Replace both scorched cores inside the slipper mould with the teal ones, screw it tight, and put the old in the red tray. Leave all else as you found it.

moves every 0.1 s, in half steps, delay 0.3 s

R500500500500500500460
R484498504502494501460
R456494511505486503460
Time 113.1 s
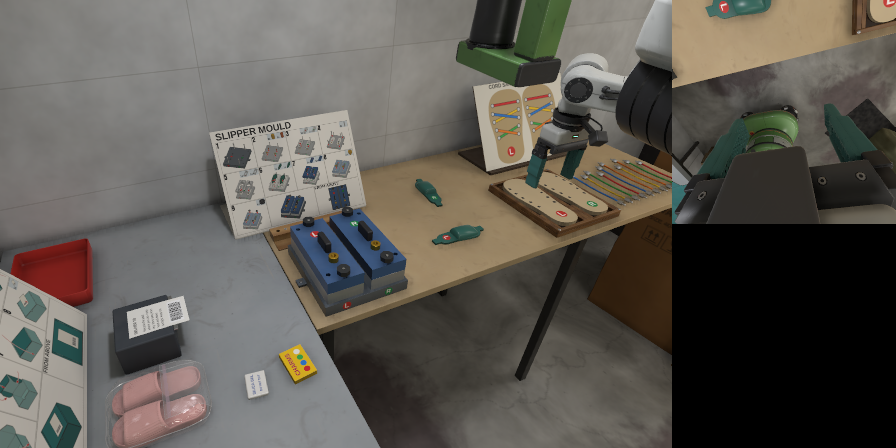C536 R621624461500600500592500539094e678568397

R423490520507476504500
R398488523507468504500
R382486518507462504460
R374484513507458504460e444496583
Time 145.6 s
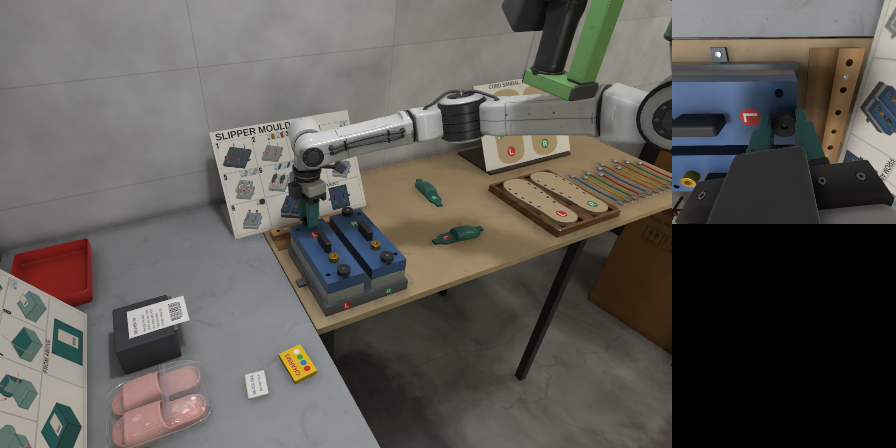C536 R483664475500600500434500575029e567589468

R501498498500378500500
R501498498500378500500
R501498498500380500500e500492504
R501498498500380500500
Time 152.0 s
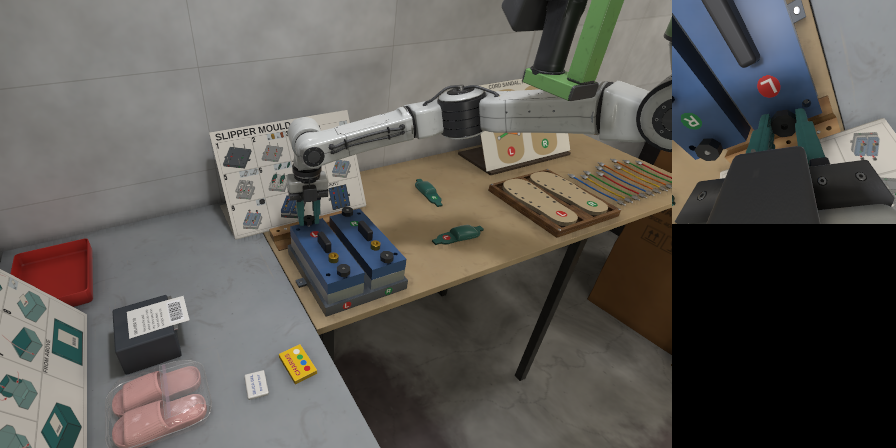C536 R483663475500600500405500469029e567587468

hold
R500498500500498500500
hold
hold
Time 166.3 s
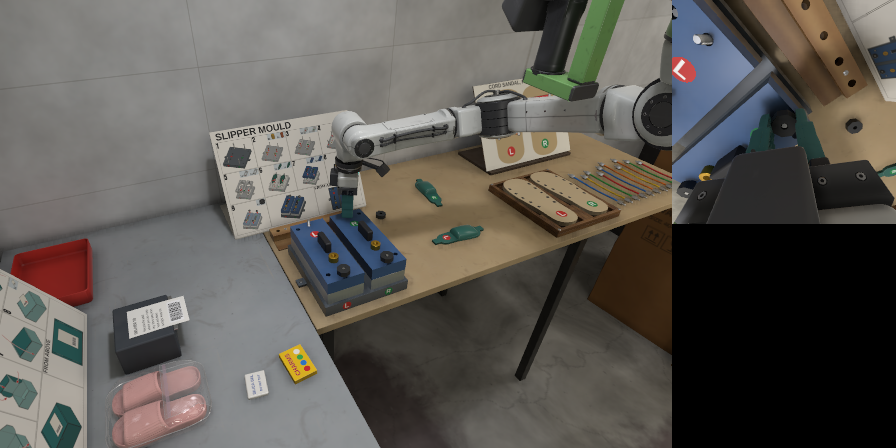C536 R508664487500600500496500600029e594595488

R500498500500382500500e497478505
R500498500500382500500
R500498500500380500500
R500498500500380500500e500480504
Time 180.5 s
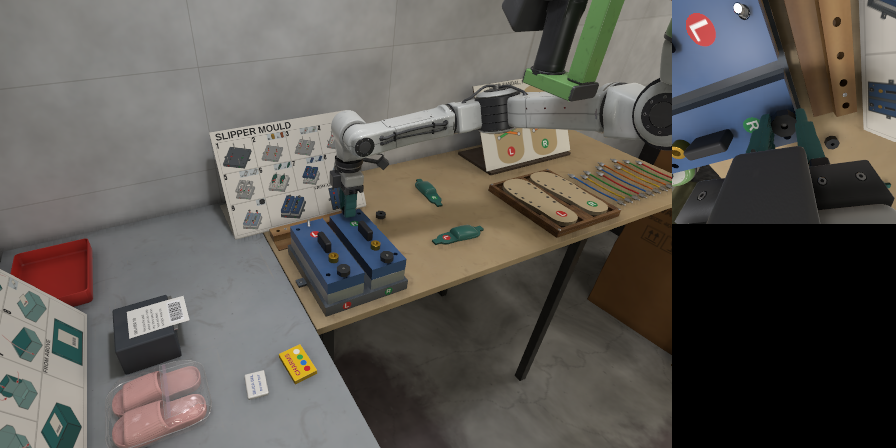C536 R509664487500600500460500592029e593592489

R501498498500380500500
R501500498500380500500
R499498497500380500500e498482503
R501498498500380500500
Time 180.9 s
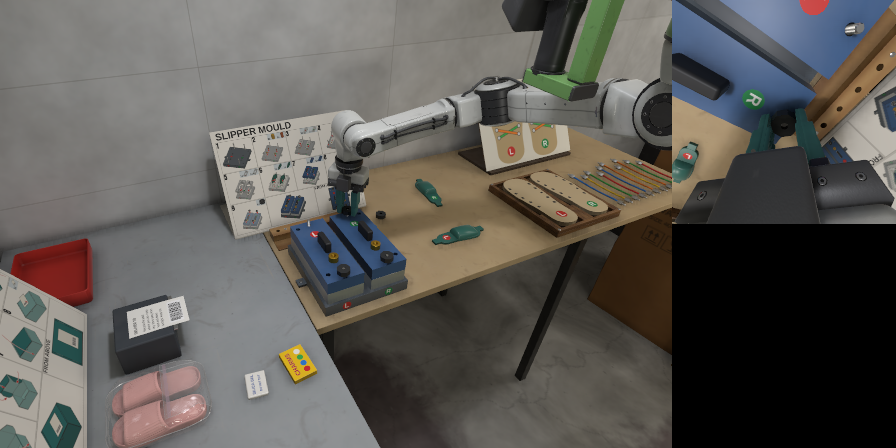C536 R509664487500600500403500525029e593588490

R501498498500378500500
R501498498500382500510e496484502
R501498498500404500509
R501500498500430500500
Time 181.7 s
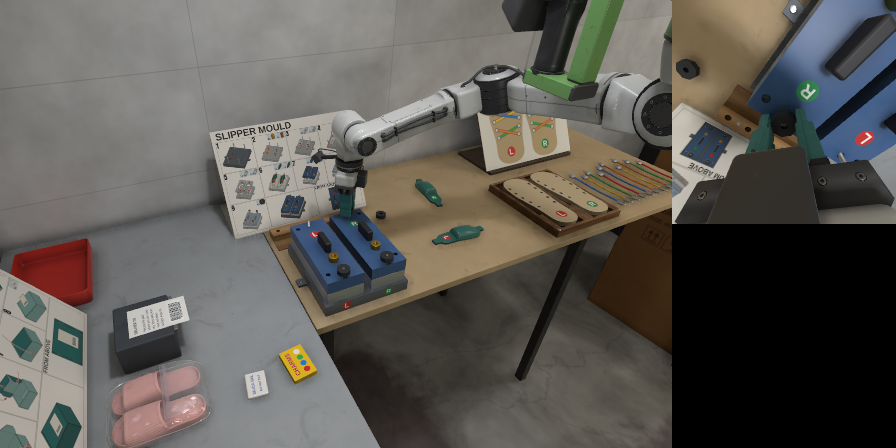C536 R508664487500600500478500402033e592582491

R500498500
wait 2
R500498500500546500500e500500500
R500500500500594500500
R500500500500612500500e501510498
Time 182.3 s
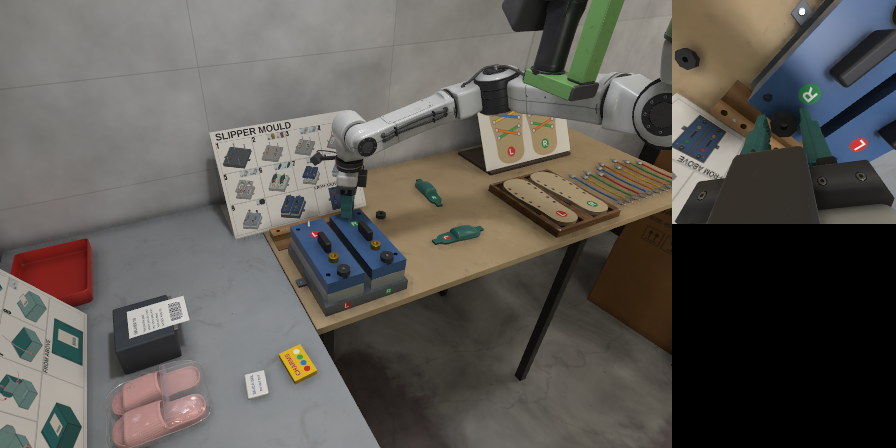C536 R508664487499600500484500401038e592582491

R500500500500612500500
R500498500500612500500
R502500501498614499500e501514498
R500500500500614500500
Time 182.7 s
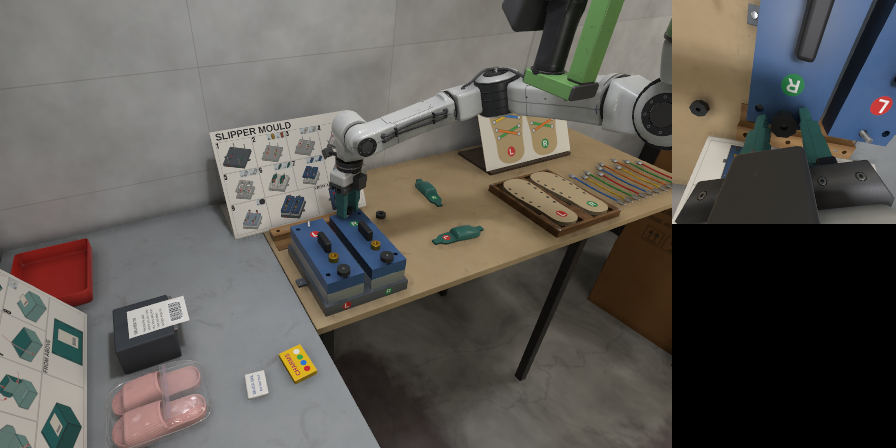C536 R508664487500600500427500431038e592583491

R500498500500612500500
R501498498500612500500e502514497
R502500501500614500500
R500500500500614500500e500514496
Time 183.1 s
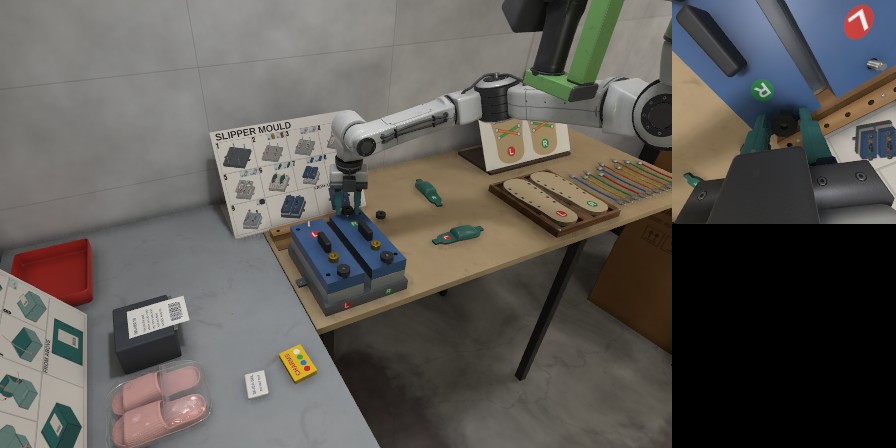C536 R508664487500600500400500509038e593587490

R500500500500614500500
R499500497500612500500
R501500498500612500500e501520494
R500500500500614500500
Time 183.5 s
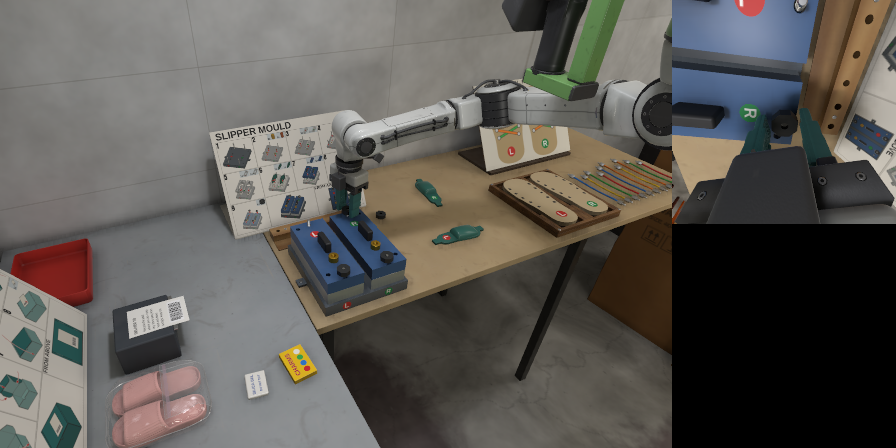C536 R508663487500600500441500580038e594590489

R502498501500614500500e501520494
R501500498500612500500
R500498500500612500500e501522491
R500500500500612500500
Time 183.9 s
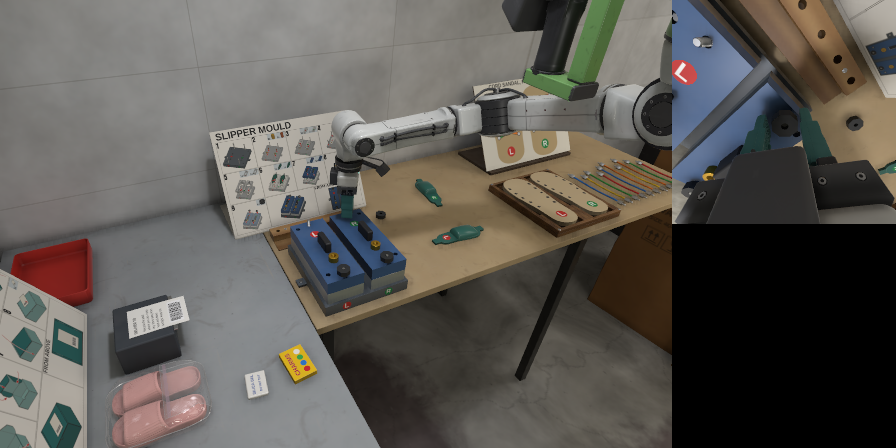C536 R508664487500600500521500598038e594595488

R500500500500614500500e503524488
R501500498500614500500
R500498500500608500482e501522487
R500500500500586500500
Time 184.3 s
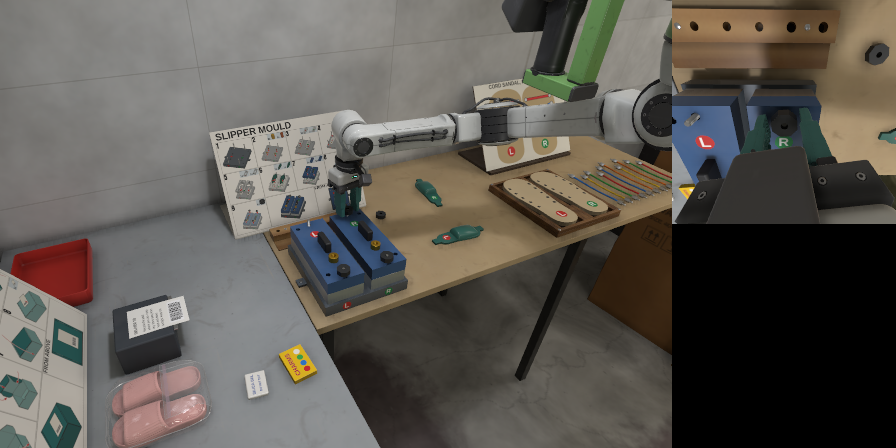C536 R509663487500600500587500550038e594600486

R500500500500560500500
R500500500500532500500
hold
hold
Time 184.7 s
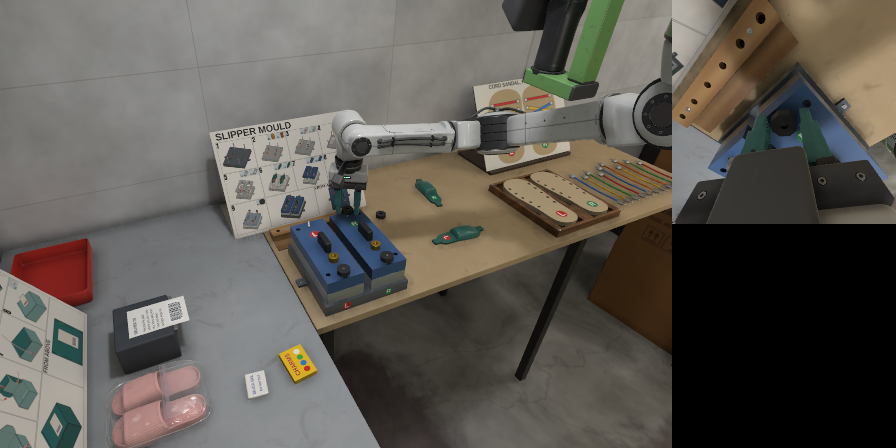C536 R508663487500600500598500481033e594605483

hold
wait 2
R500500500500450500500e504486509
R500498500500402500500
R500498500500382500500e501470517
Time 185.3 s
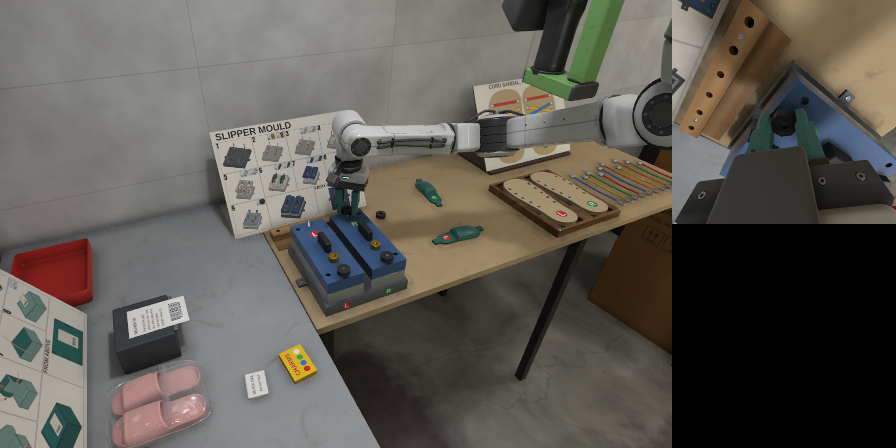C536 R508663487500600500596500472029e594606482

R500498500500380500500
R500498500500380500500e501470514
R500498500500380500500
R500498500500378500500e500472512
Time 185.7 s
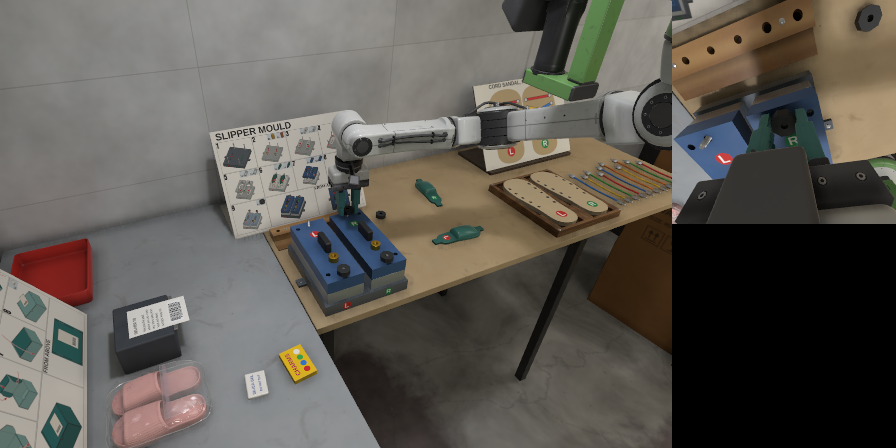C536 R509663487500600500592500540029e594602485

R500496500499378502500
R500496500500380500500e499476509
R498496499500380500500
R498496499500380500500e498472508
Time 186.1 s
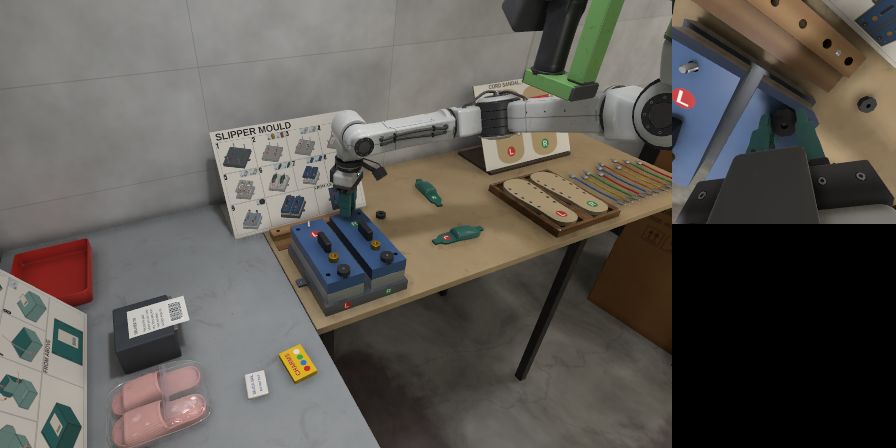C536 R509663487500600500526500597029e594596487

R498496499500380500500
R499496497500380500500
R499496497500380500500e497478505
R499494497498380499500
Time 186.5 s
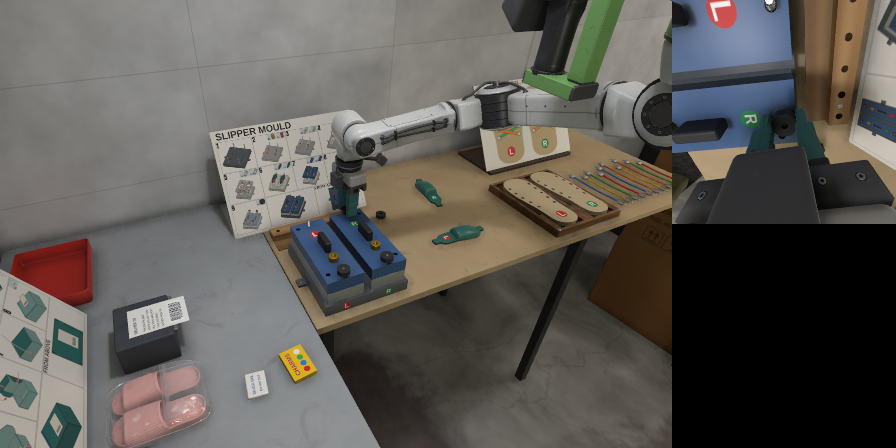C536 R509663487500600500441500581029e594591489

R499494497498378499500e493478503
R499494497500378500500
R501494498500384500500e493482503
R501496498500406500500
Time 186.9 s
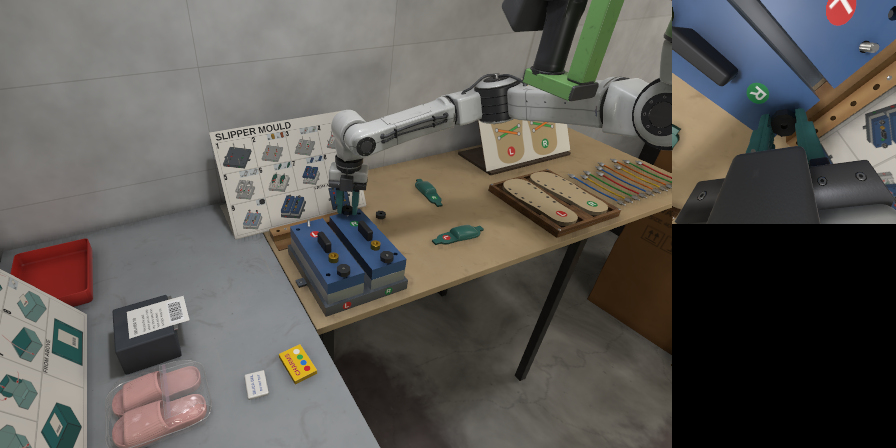C536 R508663487500600500400500505029e593587490

R501500498500432500500
R501500498500462500500
hold
hold
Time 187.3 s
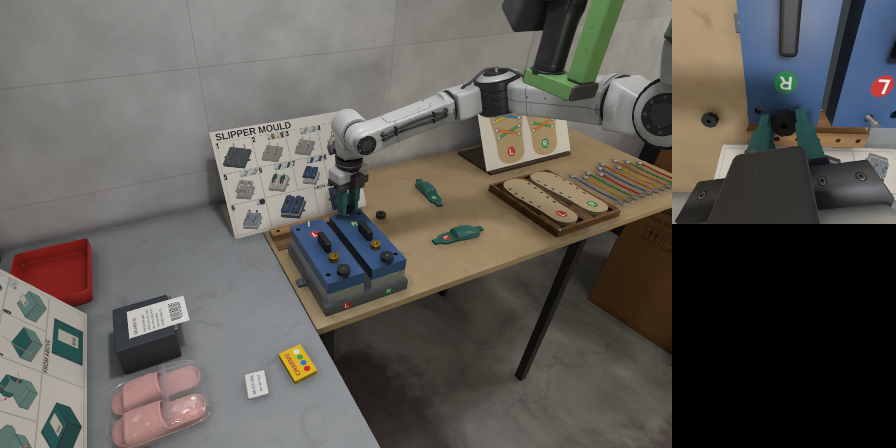C536 R508663487500600500425500434029e592583491

hold
R501478498498504499500
R503458502498510499500
R518458513500528500500e516474516
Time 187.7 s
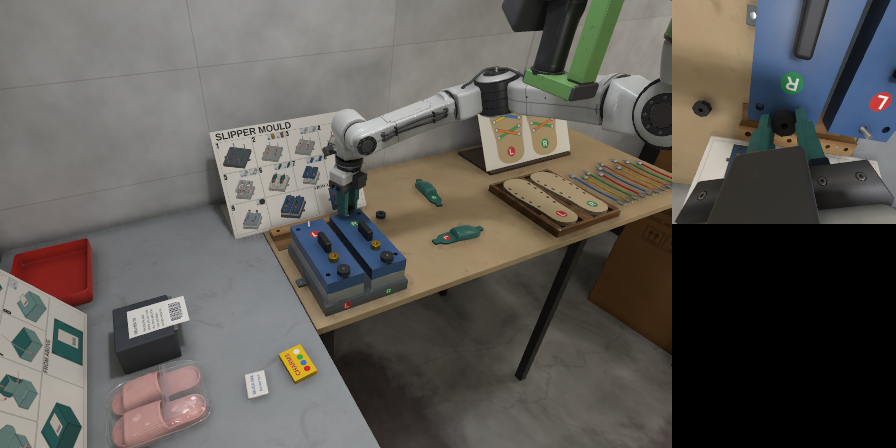C536 R508663487500600500433500426029e592583491

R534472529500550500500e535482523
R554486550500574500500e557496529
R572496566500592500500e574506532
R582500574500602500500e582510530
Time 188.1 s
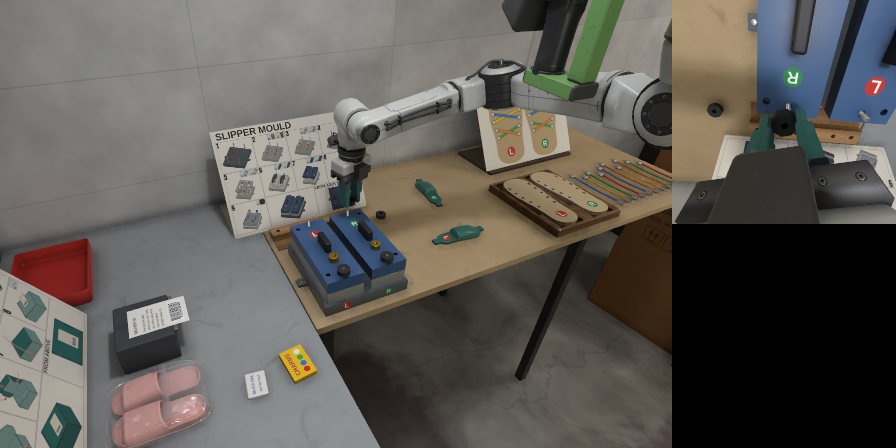C536 R511656489500600500422500437029e594580493

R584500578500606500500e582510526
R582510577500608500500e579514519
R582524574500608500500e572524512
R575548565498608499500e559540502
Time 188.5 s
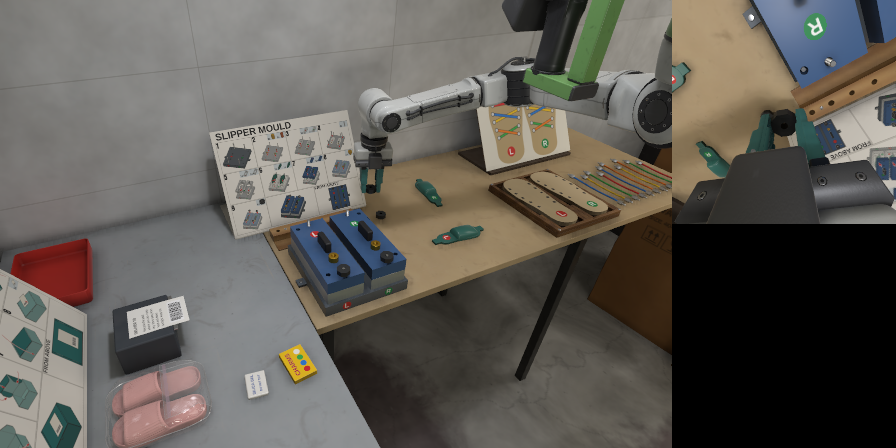C536 R526655503500600500400500501029e609580499

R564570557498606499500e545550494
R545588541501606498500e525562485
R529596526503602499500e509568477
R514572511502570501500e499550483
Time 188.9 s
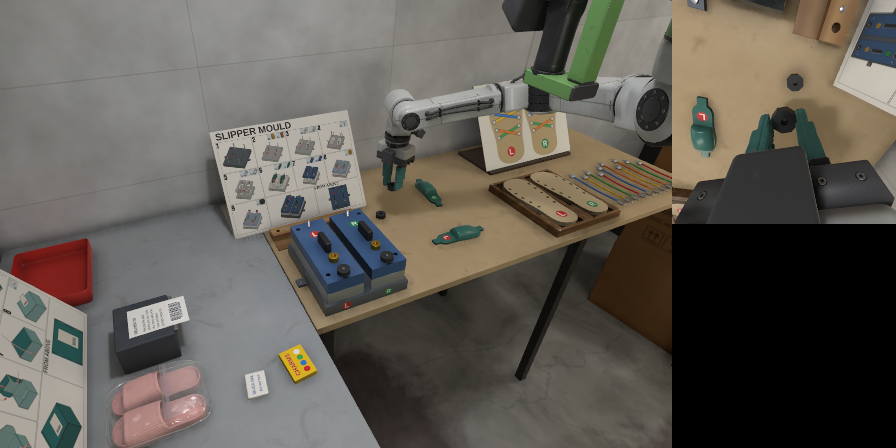C536 R543663518500600499432500573028e625586501

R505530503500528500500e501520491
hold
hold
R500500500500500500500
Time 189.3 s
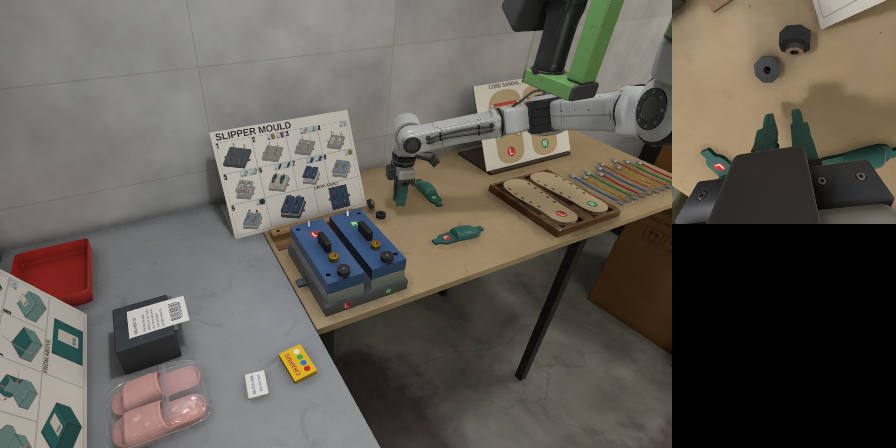C536 R549679523500600500484500599020e628598498

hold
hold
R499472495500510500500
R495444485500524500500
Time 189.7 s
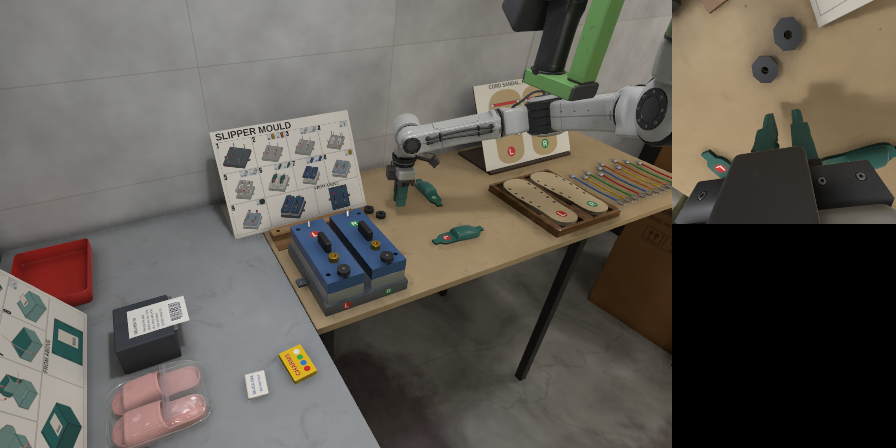C536 R549679523500600499486501599020e628599497

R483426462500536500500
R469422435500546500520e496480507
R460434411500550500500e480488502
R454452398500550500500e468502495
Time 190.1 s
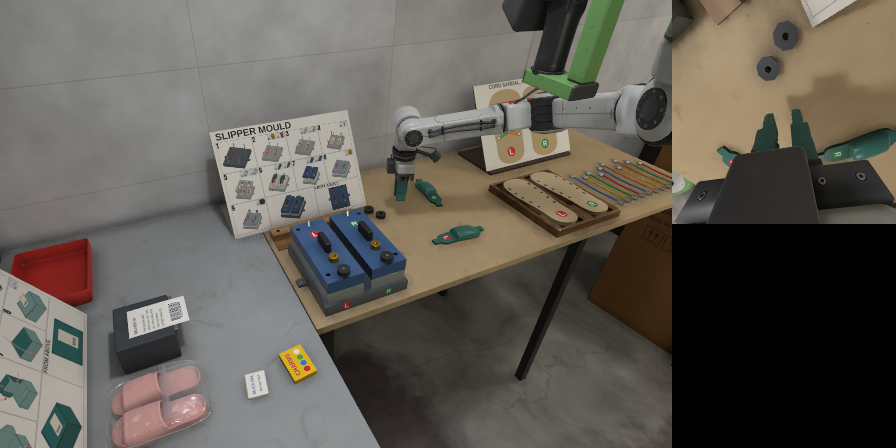C536 R548672521500600500498500600020e629597498

R451468390498552499500e456514488
R451478387498552499500e447520483
R449488386500552500500e442524477
R449494386500552500500e436528471
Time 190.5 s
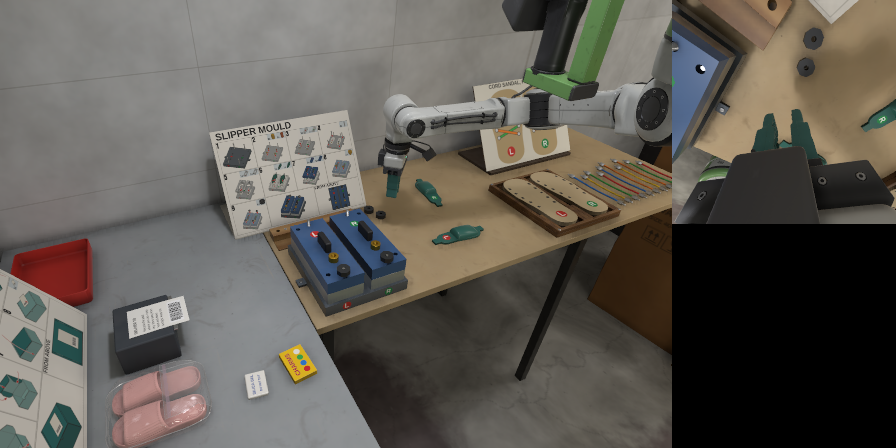C536 R539659501500600500534500594023e626595498

R449496386500552500500e432526466
R447498385500552500500e429524463
R447500385500552500500e426526456
R449500386500552500500e427526450
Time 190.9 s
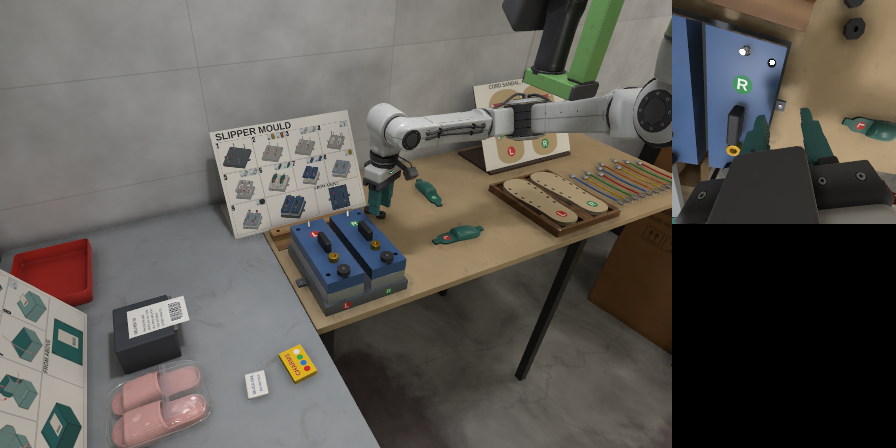C536 R527656477500600500568500574040e614600494

R449500386499552502500e426522444
R450500389499552502500e426518440
R454502394500548500500e432516439
R458506406500542500500e441512439
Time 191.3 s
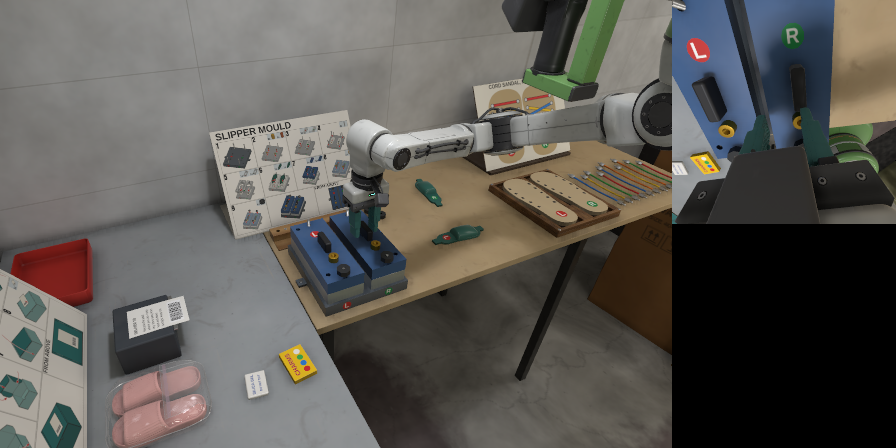C536 R516656452500600500590500543040e598605485

R472518437500530500500
R486530469499520502500
R495536488
R498532496500502500480
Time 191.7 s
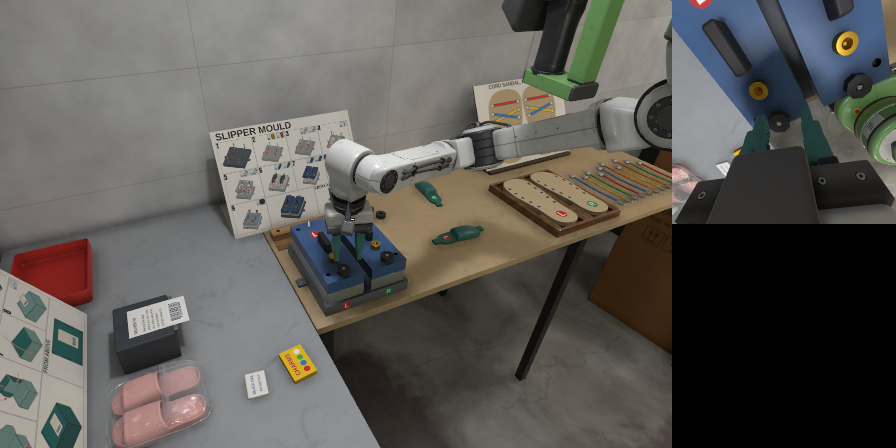C536 R506657431500600500599499511040e582609472

R500520500
hold
hold
hold
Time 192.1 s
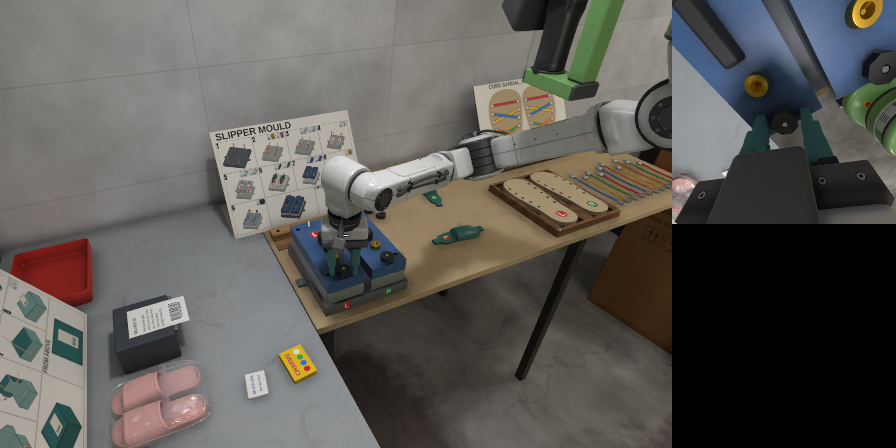C536 R505664429501600500600499504040e581612467

hold
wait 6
R502496501499450502500e496482514
R500496500499402502500
R500496500500382500500e490458524
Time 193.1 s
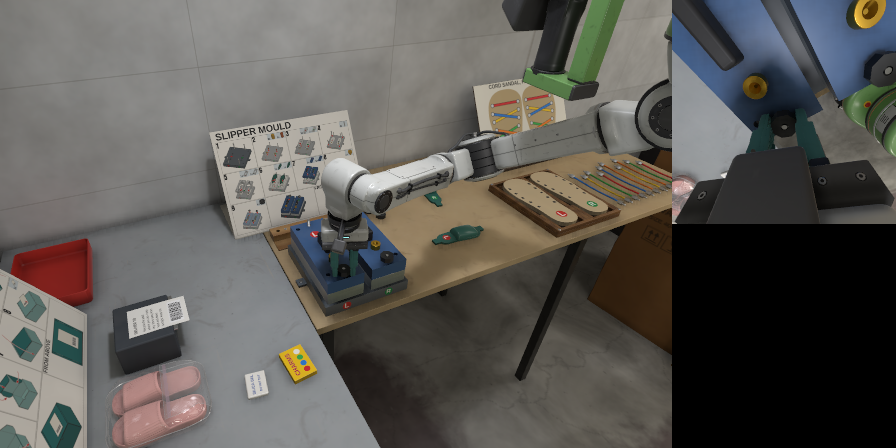C536 R505665429500600500600499504029e581612467

R500496500500380500500
R500496500500380500500e490458520
R502496501500380500500
R500496500500382500500e492462514
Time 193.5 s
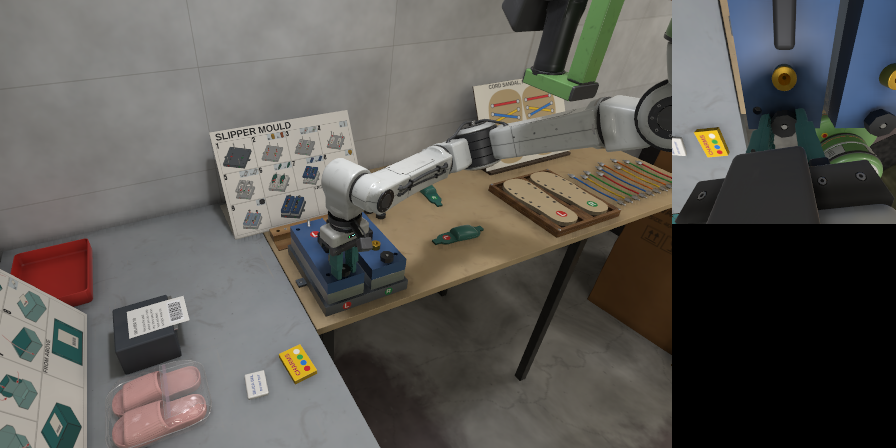C536 R505665429500600500574500567029e580607470

R500496500500382500500
R500496500500380500500e489462510
R500496500500380500500
R500496500500380500500e490464508
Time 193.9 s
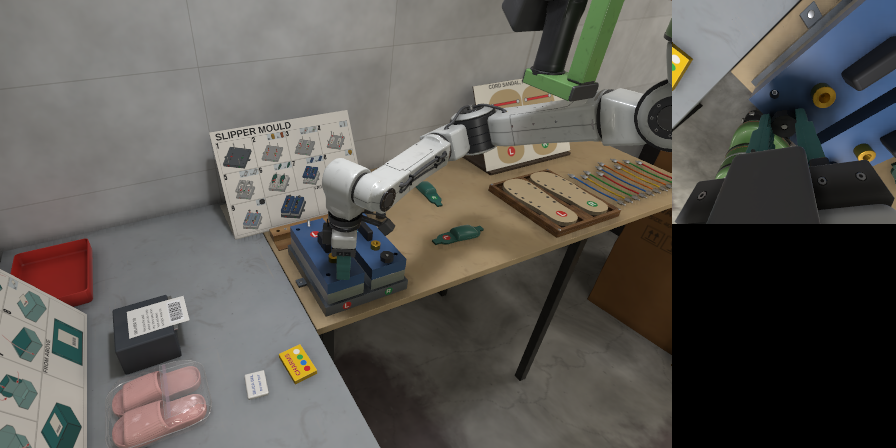C536 R505665429500600500495500600029e578599474

R500496500500380500500
R500496500500382500500
R500496500500382500500e491466504
R500496500500380500500
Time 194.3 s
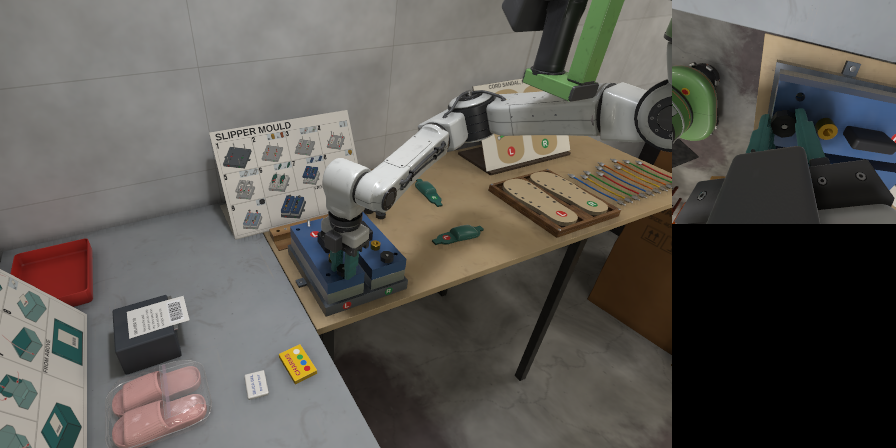C536 R505665429500600500419500559029e576591476

R500496500500380500500
R500496500500380500500e491472499
R500496500500380500500
R500496500500382500500
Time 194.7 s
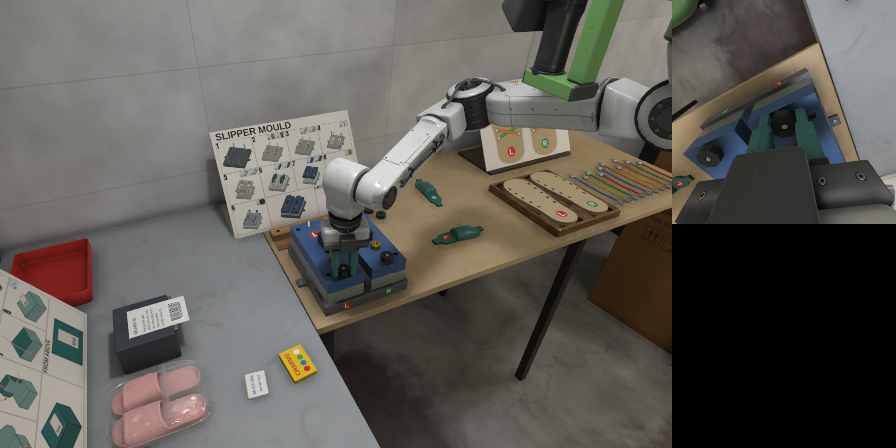C536 R505665429500600500403500475029e574585476

R500496500500382500500e493472500
R500496500500380500500
R500496500500384500510
R500496500500408500509e495486497
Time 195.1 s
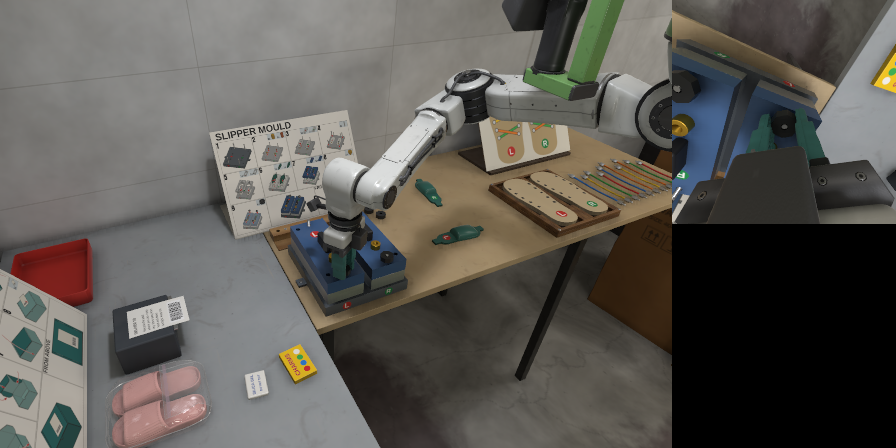C536 R505665429500600500458500409029e572581476

R500496500500438500500
R500498500500468500500
hold
hold
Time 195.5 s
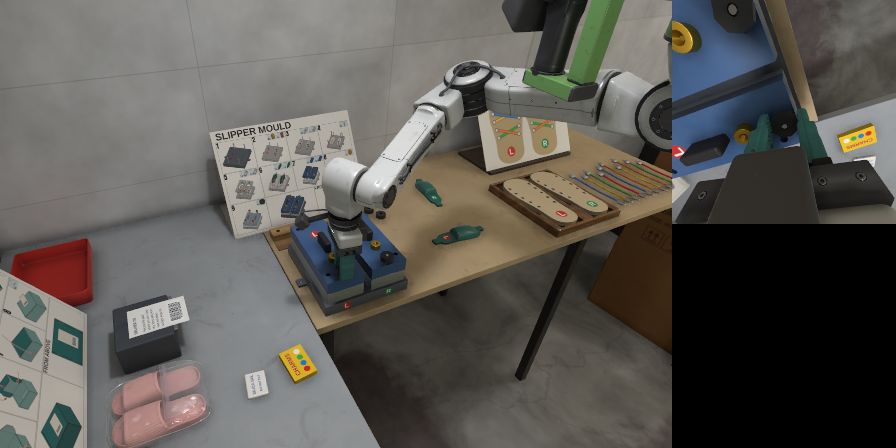C536 R505664429500600500532500405037e571576476

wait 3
R502498501500546500500e500504500
R502498501500594500500
R500500500500612500500e507514504
R501500498500614500500
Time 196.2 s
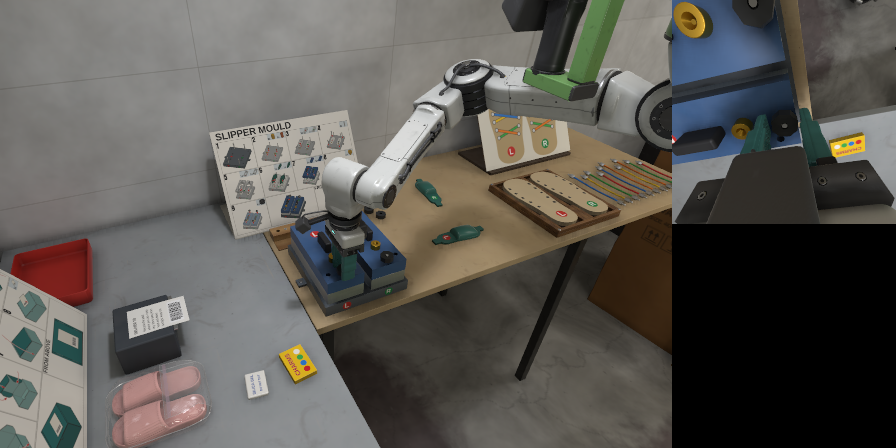C536 R505664429500600500540500408038e571576476

R501500498502614501500
R500500500502612501500e508516502
R500500500500612500500
R500498500500614500500
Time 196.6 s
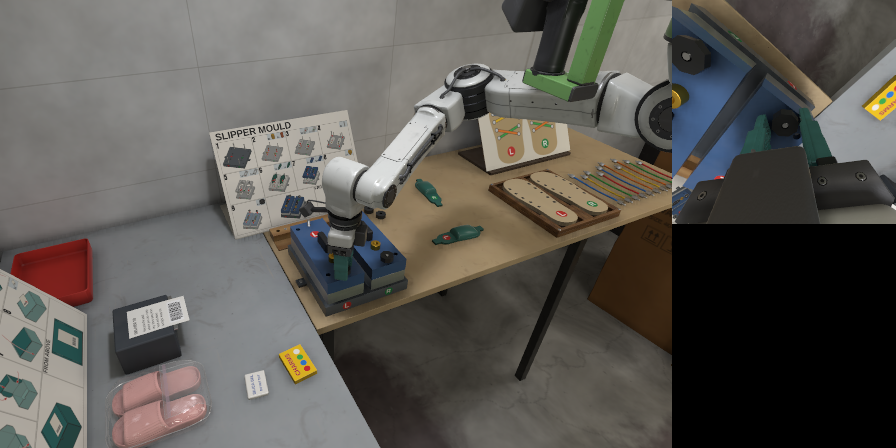C536 R505664429500600500466500406038e572579476

R500498500500614500500e507524500
R500500500500614500500
R500500500500612500500e507520500
R503500499500612500500
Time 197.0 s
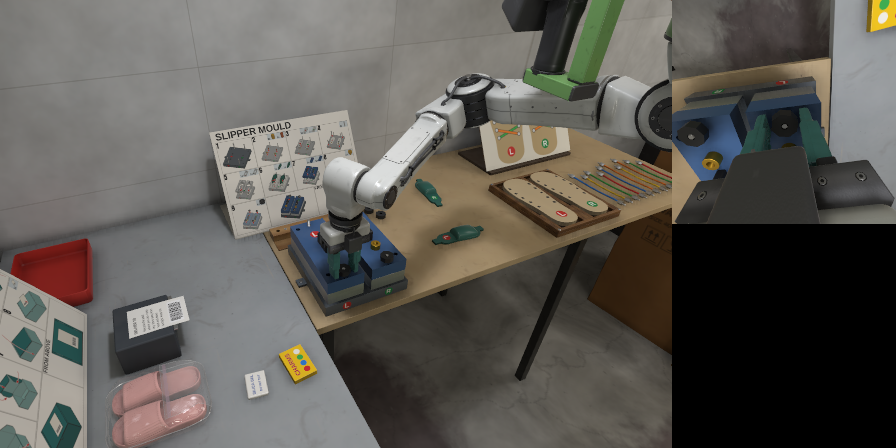C536 R505664429500600500407500463038e574584476

R500498500500614500500
R500500500500614500500e508528495
R500500500500612500500
R500500500500612500500
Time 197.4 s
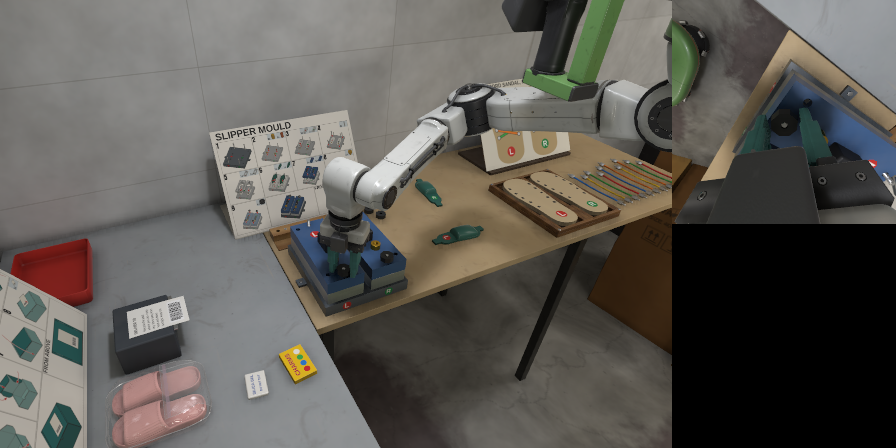C536 R505664429500600500411500545038e575589476

R500500500500614500500e510532492
R500500500500614500500
R501500498500612500500e508528491
R501500498500612500500
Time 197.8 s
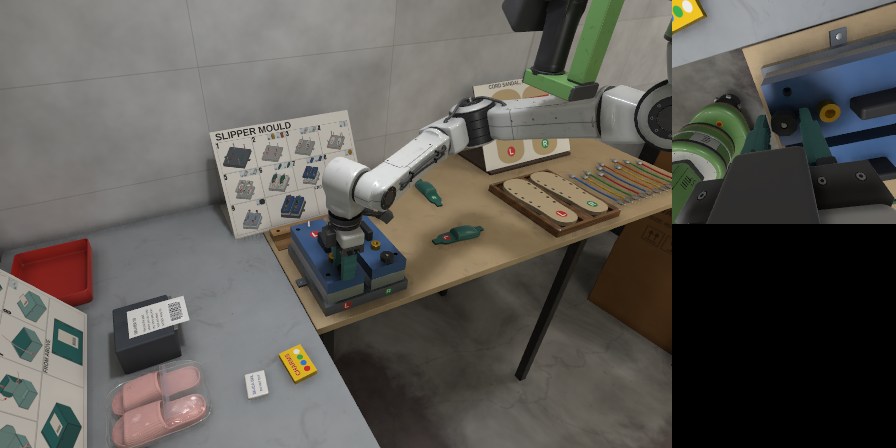C536 R505664429500600500474500597038e577596475

R500498500500614500500
R500500500500614500500e511536486
R500500500500612500500
R500500500500612500500e510534480
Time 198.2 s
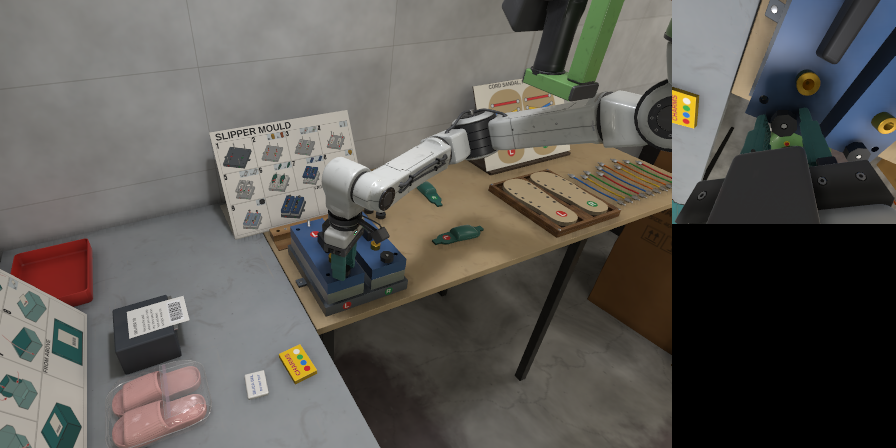C536 R505664429500600500555500584038e579603472

R503500499500614500500
R500500500502610501482e509534477
R501500498500586500500
R500500500500560500500
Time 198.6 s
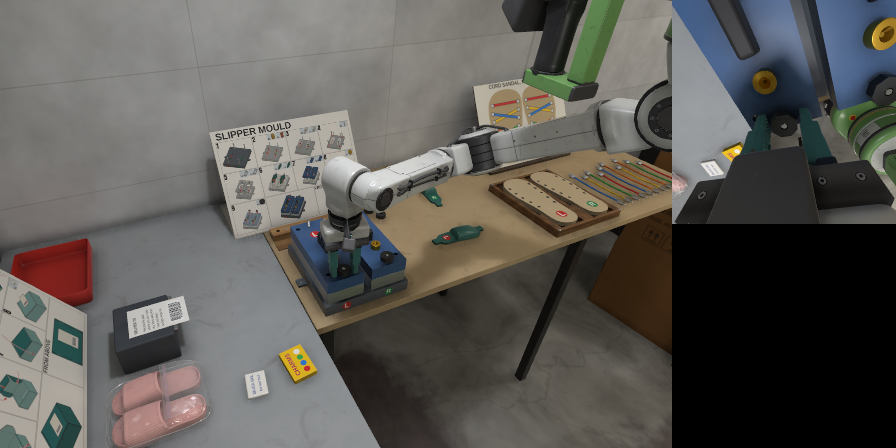C536 R505664429500600499599500514038e581611468

R500500500500532500500
hold
hold
hold
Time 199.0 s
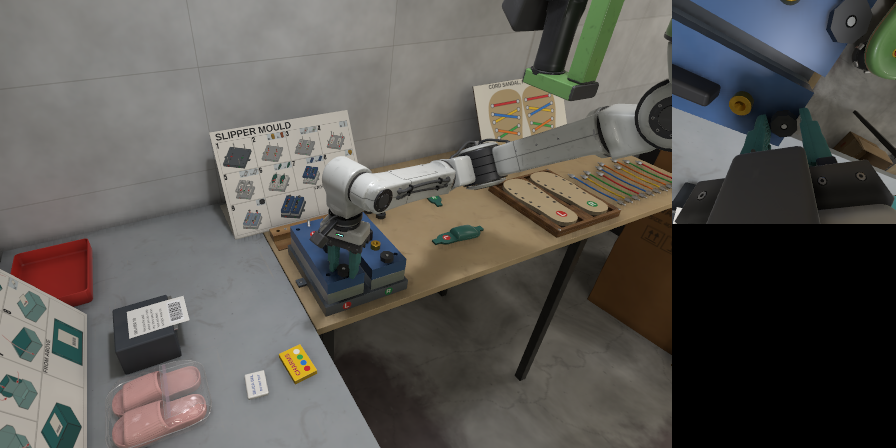C536 R505664429500600499587500451038e583617464

hold
R500498500500454500500e495480516
R500498500500406500500
R500498500500388500500e491462527
R501498498500388500500
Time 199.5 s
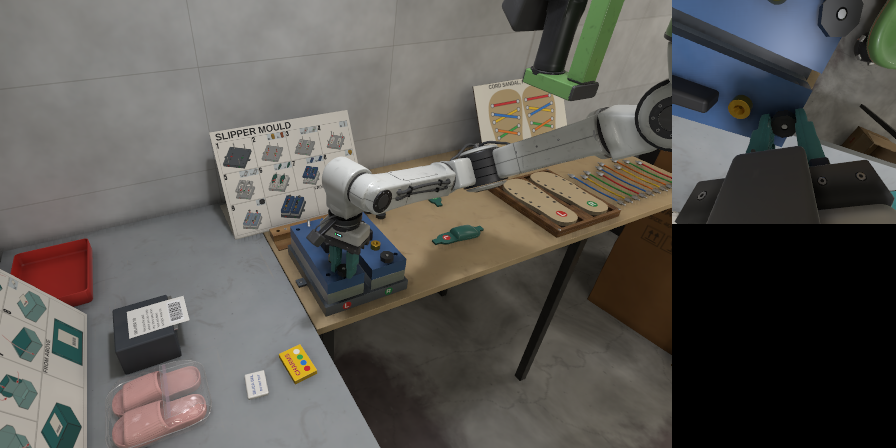C536 R505664429500600499585500447029e583617464

R501498498502386501500e491460523
R503498499500386500500
R503498499500386500500e492462518
R503498499500386500500
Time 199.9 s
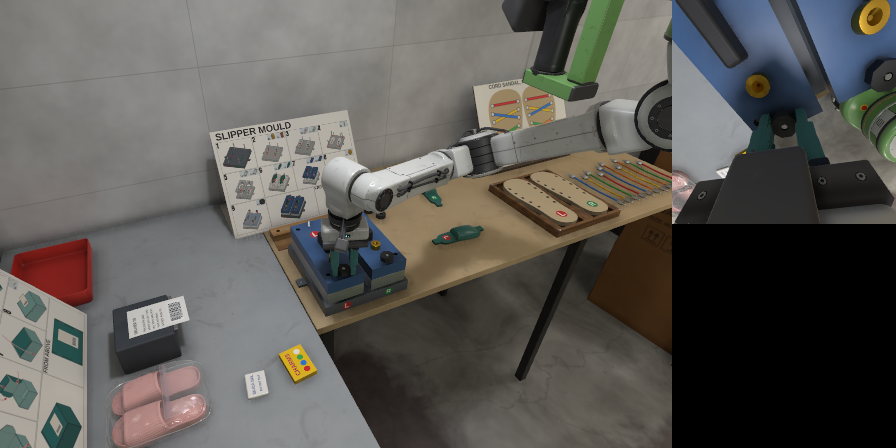C536 R505664429500600500598500520029e581610469

R503498499500388500500e491462515
R503498499500388500500
R503498499500386500500
R502498501500386500500e491464511
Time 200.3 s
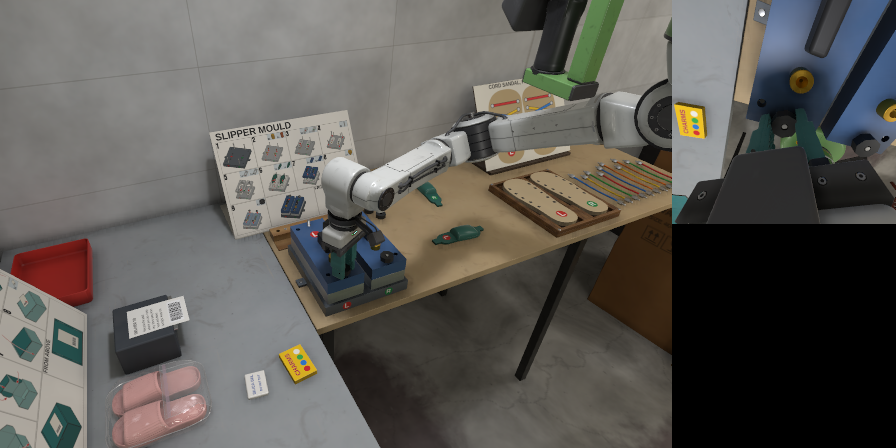C536 R505664429500600500550500587029e579602473

R502498501500386500500
R502498501500386500500
R502498501500388500500e492470505
R502498501500388500500
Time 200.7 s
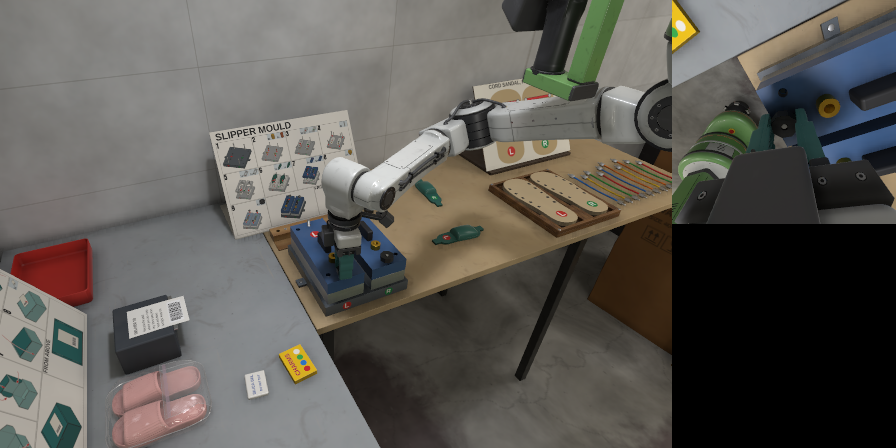C536 R505664429500600500468500595029e577595475

R502498501500386500500e492470505
R502498501500386500500
R502498501500386500500e493472503
R502498501500386500500
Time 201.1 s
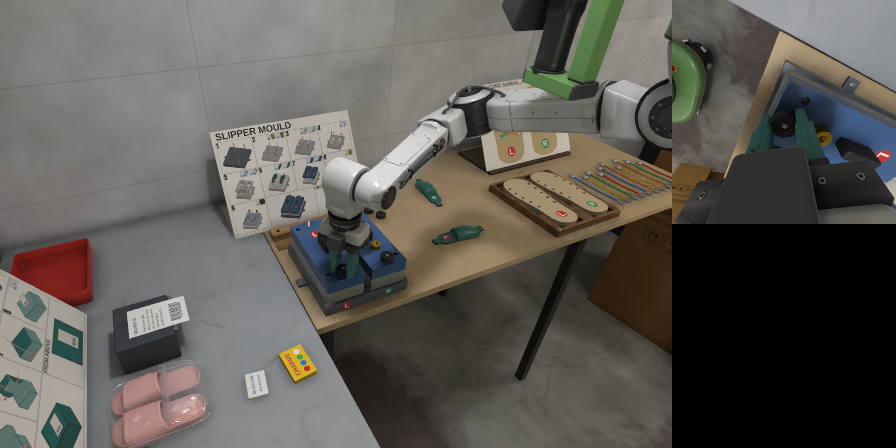C536 R505664429500600500408500540029e575588476

R502498501500388500500
R502498501500388500500e495474501
R502498501500386500500
R500498500500386500500
